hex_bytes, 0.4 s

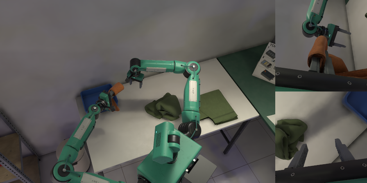R -25 1406 1103, 0 100 0, -91 0 41, 66. L -147 1234 923, 54 12 83, 4 98 -17, 7. Base. Camera 1650, -1 80 60, 100 1 0

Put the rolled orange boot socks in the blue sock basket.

80080080080080080066382171D7C58197EDB24FFF800800800
